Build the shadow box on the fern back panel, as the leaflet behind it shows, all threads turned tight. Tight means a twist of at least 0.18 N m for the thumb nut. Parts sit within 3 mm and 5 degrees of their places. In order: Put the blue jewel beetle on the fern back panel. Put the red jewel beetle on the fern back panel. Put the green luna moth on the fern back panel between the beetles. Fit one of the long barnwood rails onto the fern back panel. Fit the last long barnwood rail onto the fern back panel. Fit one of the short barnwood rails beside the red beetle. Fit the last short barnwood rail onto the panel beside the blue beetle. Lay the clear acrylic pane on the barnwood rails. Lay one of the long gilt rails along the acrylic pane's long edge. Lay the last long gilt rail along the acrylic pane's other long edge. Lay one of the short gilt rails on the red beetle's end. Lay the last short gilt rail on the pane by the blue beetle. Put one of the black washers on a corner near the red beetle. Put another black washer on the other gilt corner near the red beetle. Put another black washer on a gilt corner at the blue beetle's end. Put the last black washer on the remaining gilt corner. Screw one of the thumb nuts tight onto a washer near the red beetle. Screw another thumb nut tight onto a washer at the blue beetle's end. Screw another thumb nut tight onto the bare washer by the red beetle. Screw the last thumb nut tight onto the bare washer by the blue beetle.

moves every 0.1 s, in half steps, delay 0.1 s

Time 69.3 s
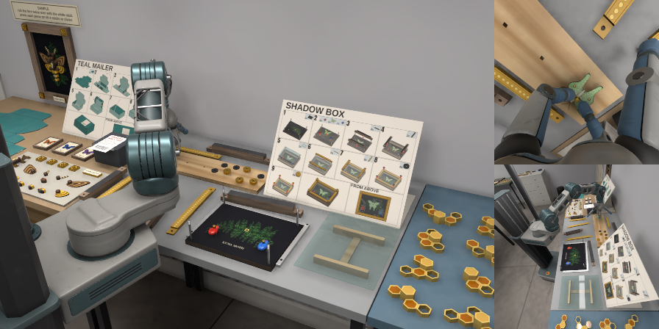C529 R420700649500600500412500548015t500483657i624500638m500517657r376500638e430612581

R500504500t500505500m500495500
Rt500505500m500495500
Rt500504500m500501500
Rt500501499m500497498
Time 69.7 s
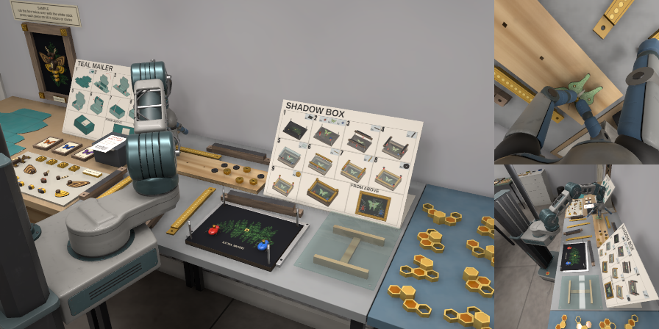C529 R420700649500600500412500548005t500488658i624500638m500512658r376500638e429613581

Rt500503497i498500502m500492495r502500502
Rt500504497i493500506m500489494r507500506
R500500500m500491496r507500506
R500496500i493500506r507500506
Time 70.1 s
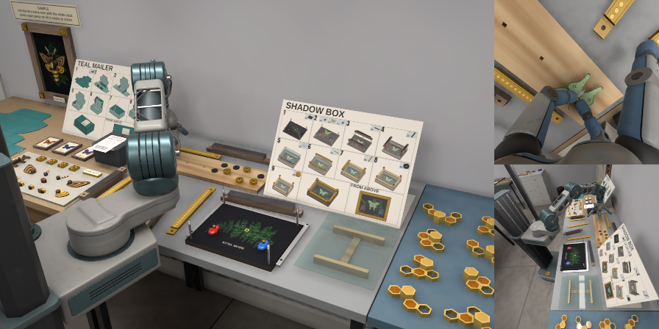C529 R420701649500600500412500548003t500489657i620500642m500511656r380500641e429613581

R500490500i493500505r507500505
R500484500i493500505r507500505
R500474500i493500505r507500505
R500456500i493500505r507500505
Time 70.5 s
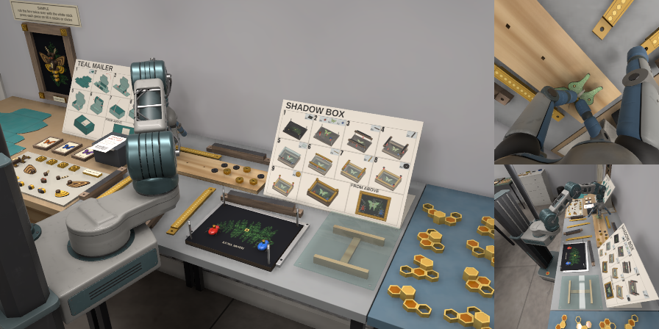C529 R420698649500600500412500548003t500488657i612500648m500511657r388500648e429612581

R503444486i493500505r507500505e507474477
R511442451i496500503r504500503e518458449
R522452414i499500500r501500500
R527472390i503500498r497500498
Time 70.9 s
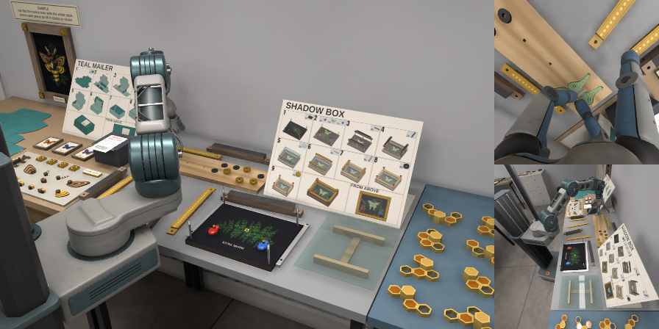C529 R422687643500600500412500548003t500488657i606500653m500511657r394500652e431606575

R530490378
R530498374
R530500374
R530500374
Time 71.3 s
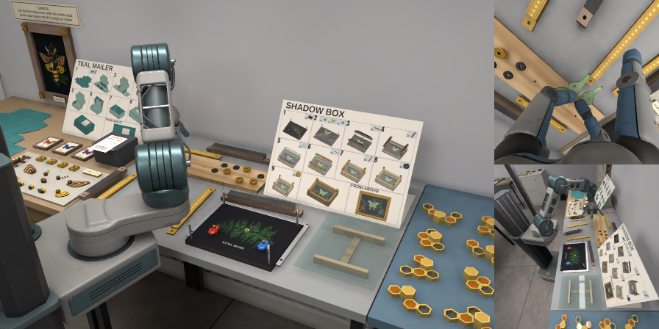C529 R428685617500600501412500548003t500488657i608500651m500511657r392500651e438593554

R531500375
R535500376
R543500379
R556500384
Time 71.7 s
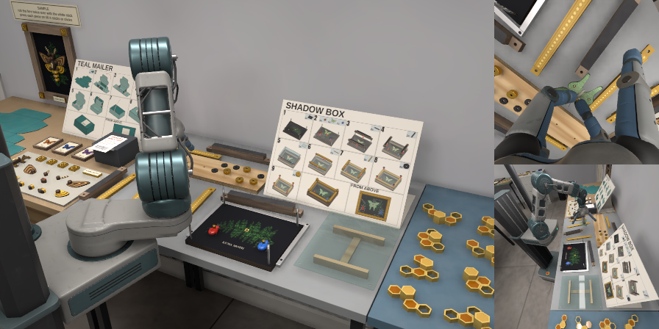C529 R435685591500600501412500548003t500488657i608500651m500511657r392500651e443583532

R569500394
R582500404
R592500412
R598500417
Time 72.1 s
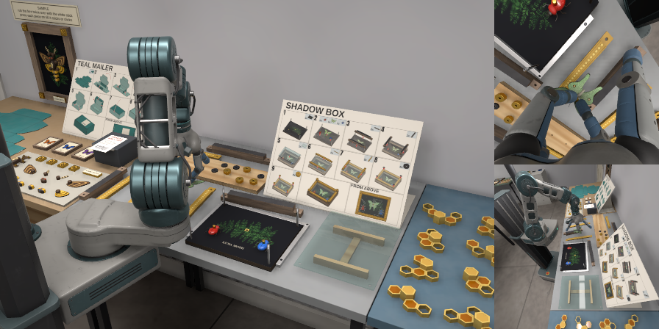C529 R451685569500600501412499548003t500488657i608500651m500511657r392500651e448578512

R600500418
R598500419
R598500419
R597500421e514506454
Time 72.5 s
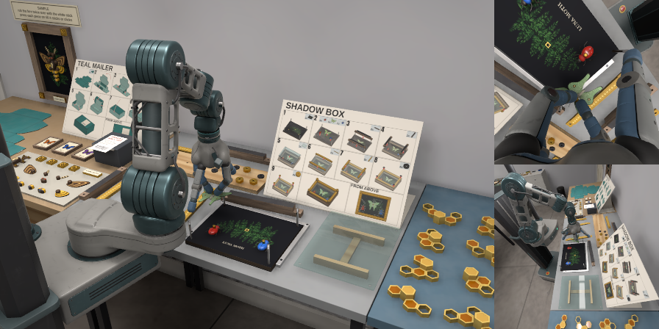C529 R472685552499600501412499548003t500488657i608500651m500511657r392500651e452576499

R591508425
R578524435
R560538453
R531546476
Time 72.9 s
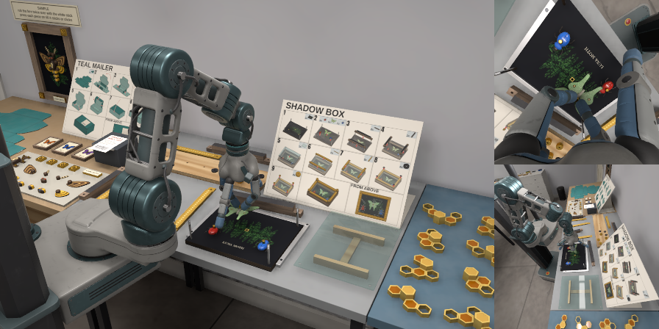C529 R490688537499600500412499548003t500488657i608500651m500511657r392500651e456578492

R507540492
R497522501
hold
hold
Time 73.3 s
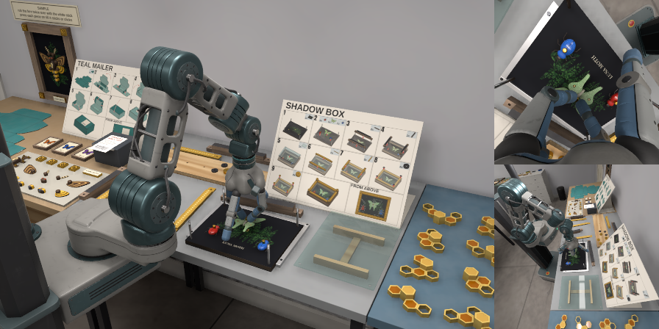C529 R492695535500600500412500548003t500488657i608500651m500511657r392500651e459580495

hold
hold
R499512502
R499524502
R500526500
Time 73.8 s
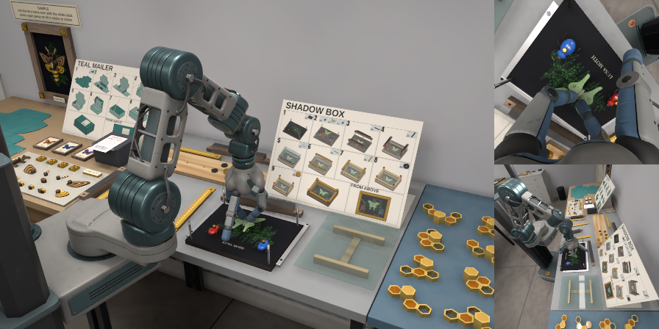C529 R492696535500600500412500548003t500488657i608500651m500511657r392500651e460580495

R501518498
R500508500
hold
hold
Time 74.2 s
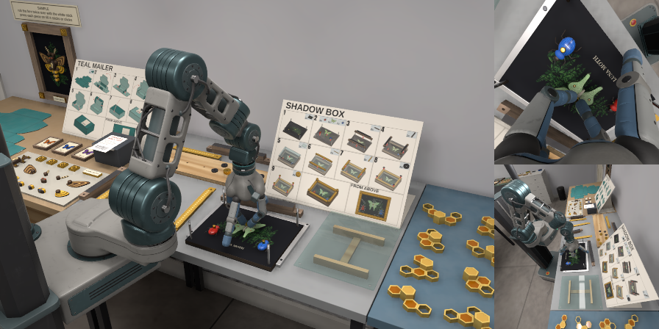C529 R492700535500600500412500548003t500488657i608500651m500511657r392500651e461581497

hold
R501502503
R502502505
R503504503
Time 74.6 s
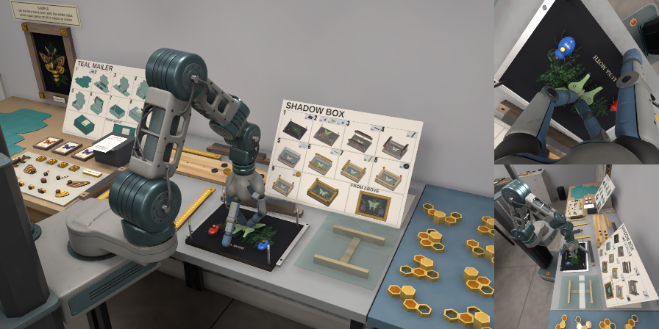C529 R492700536500600500412500548003t500488657i608500651m500511657r392500651e462581498

R502504501
R501502498
R499502497
hold
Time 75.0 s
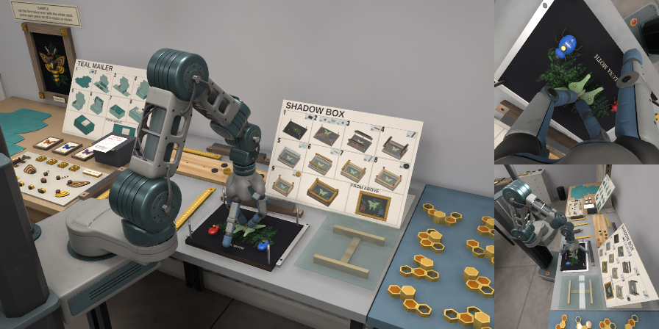C529 R492700536500600500412500548003t500488657i608500651m500511657r392500651e462582498

hold
hold
Rt500502499m500496498
Rt500499500m500501500
Rt500498500m500502500
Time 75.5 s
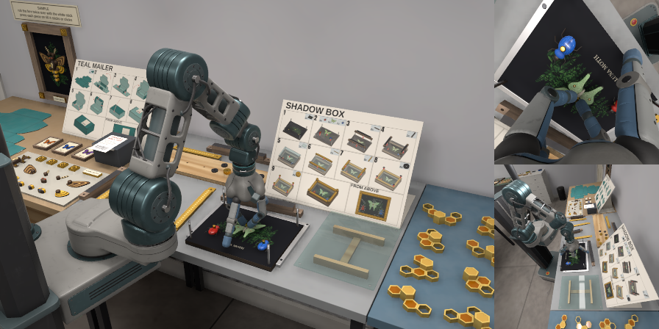C529 R492700536500600500412500548004t500488657i608500651m500511657r392500651e462582498

Rt500496500m500504500
Rm500504500
hold
Rt500498501
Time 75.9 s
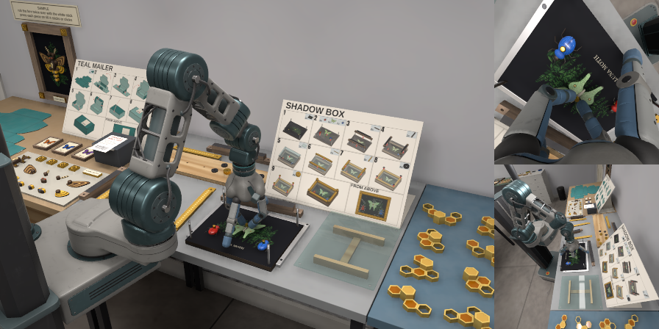C529 R492701536500600500412500548009t500485656i608500651m500513656r392500651e462582498

Rt500498501m500503501
R500496500
R500486500t500498500m500503501
R500484500t500499500i504500497r496500497
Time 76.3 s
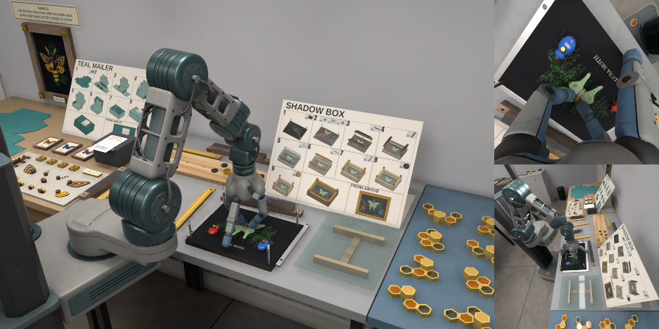C529 R492700536500600500412500548013t500484657i608500651m500516657r392500651e462581498

Ri507500495r493500495
R500498500
Ri506500495r494500495
Ri506500495r494500495
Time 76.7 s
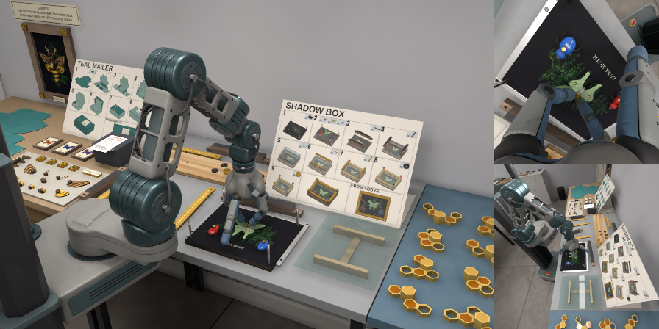C529 R492698536500600500412500548015t500483657i614500647m500517657r386500646e461581497

R500492500i507500494r493500494
R500478500i507500494r493500494
R500476500
R500486500i503500497r497500497
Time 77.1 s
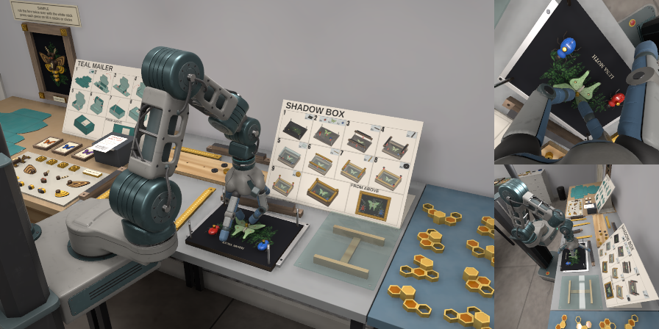C529 R492695536500600500412500548015t500483657i622500640m500517657r378500640e460580495

hold
Ri501500499r499500499
hold
Rt500496502i499500501m500504502r501500501
Rt500478507i492500507m500522507r508500507
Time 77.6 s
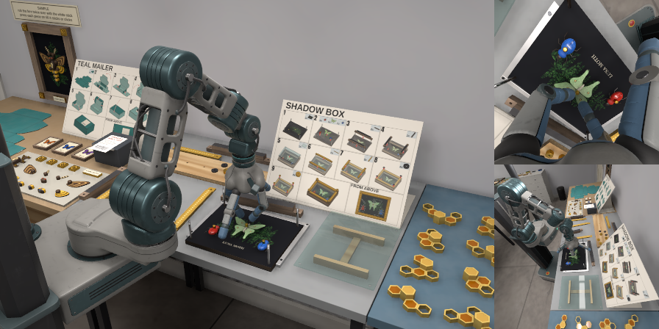C529 R492694536500600500412500548016t500482657i624500638m500517657r376500638e459579495

Rt500455507i481500514m500550507r519500514
Rt500438501i474500517m500566500r526500517
Rt500451496i476500514m500558494r524500514
Rt500466492
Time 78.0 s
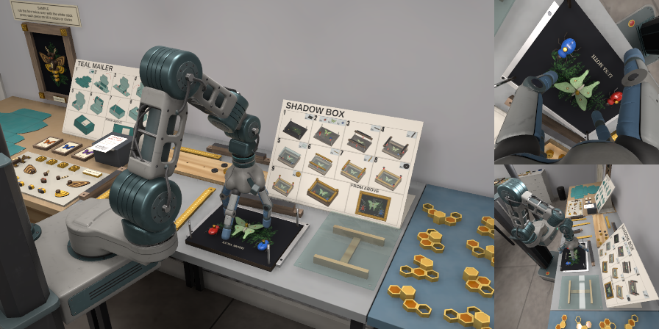C529 R492694536500600500412500548120t500430664i605500652m500569664r395500652e459579495

Rt500484495m500516495
Ri497500501r503500501
hold
Rt500505500i502500498m500501499r498500498
Rt500523506i484500505m500484505r516500505
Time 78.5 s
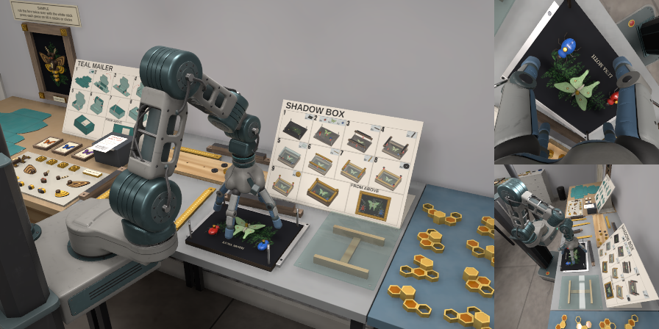C529 R492694536500600500412500548160t500406658i593500658m500593658r407500658e459579495

Rt500529507
Rt500530505i484500505m500483505r516500505
Rt500523501i483500504m500483504r517500504
Rt500516499i483500503m500483503r517500503
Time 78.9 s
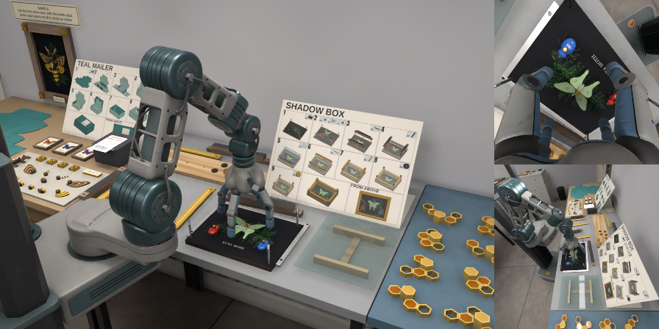C529 R492694536500600500412500548125t500434664i580500662m500579662r420500662e459579495

Rt500512497i483500502m500485502r517500502
Rt500511497i488500501m500490501r512500501
Rt500510496i491500500m500493500r509500500
Rt500510495i493500499m500494499r507500499
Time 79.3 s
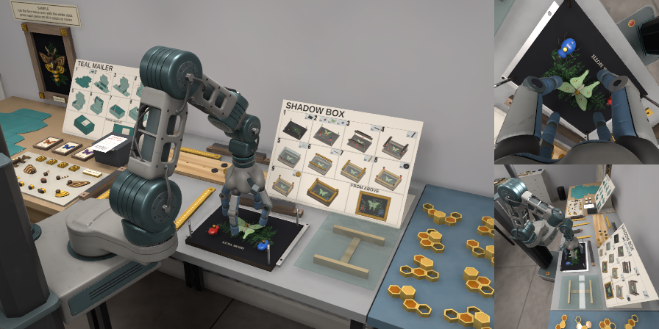C529 R492694536500600500412500548089t500454662i561500665m500562665r438500665e459579495

Rt500506497i494500499r506500499
Ri495500499m500495499r505500499
Ri494500499m500495499r506500499
R502490505500496500500t500503500i520500494m500520493r480500494
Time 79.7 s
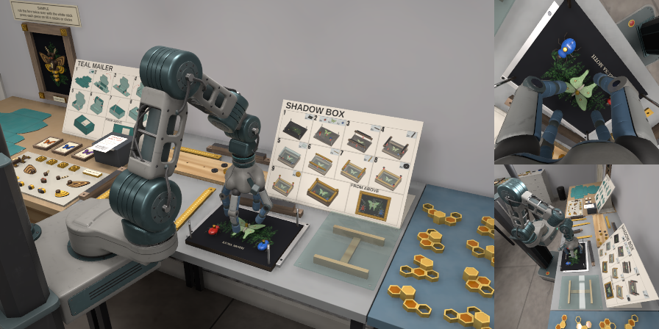C529 R492694536500600500412500548074t500463658i554500664m500555664r446500664e459579495

R506470511500490500500i511500494m500520494r489500494
R521462539500468500500i497500494m500514494r503500494
R540472577500438500500i499500497m500499497r501500497
R555488604500418500500i491500499m500492499r509500499
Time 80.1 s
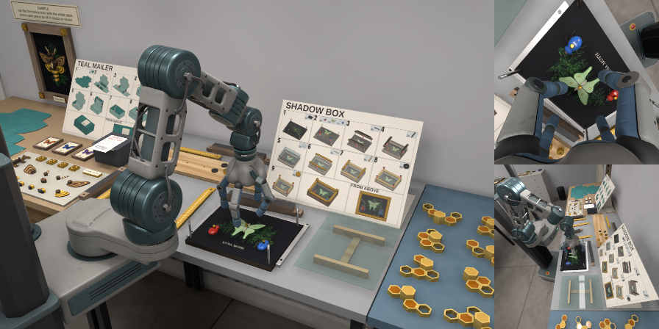C529 R494689539500600500408500538086t500466658i562500659m500571659r438500659e459579495

R557498609500412500500i488500500m500489500r512500500
R549500593501424498500i488500500m500488500r512500500
R537500569501444498500i488500500m500489500r512500500e527530550
R522500541501466498500i487500500m500488500r513500500
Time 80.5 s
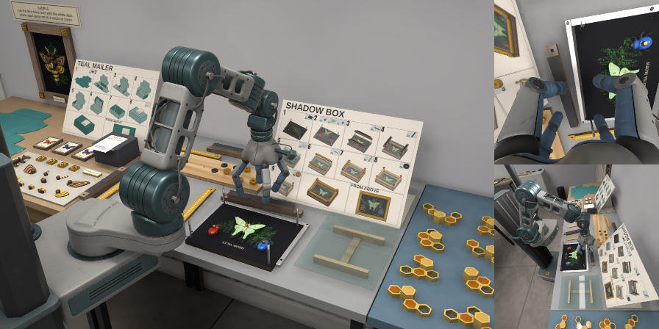C529 R505688560499600500402499480076t500466658i550500658m500561658r450500658e468585511

R508500516501484498500i487500500m500488500r513500500
Ri494500500m500488500r506500500
R500500500i495500500m500487500r505500500
Rm500488500
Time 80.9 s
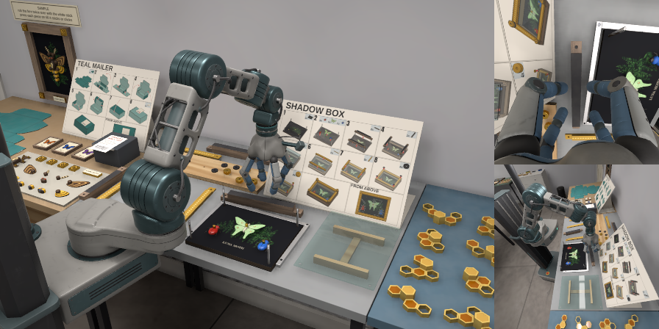C529 R508688566500600500406500465061t500466658i537500658m500545658r463500658e470588515

R500508500t500503499i493500498m500497499r507500498
R499524502t500500499i498500499m500498499r502500499
R497538501t500499500i501500500m500497500r499500500
R497548501m500496500
